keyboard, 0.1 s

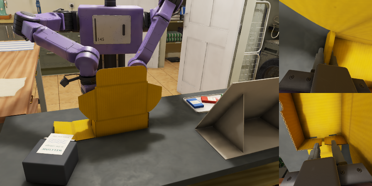R -172 446 775, 2 100 -5, 42 -6 -91, 34. L 28 499 840, 14 93 -35, -92 -1 -38, 14. Base. Camera 521, 1 42 91, 100 -3 0

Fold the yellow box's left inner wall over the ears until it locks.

R> z2 L> x14
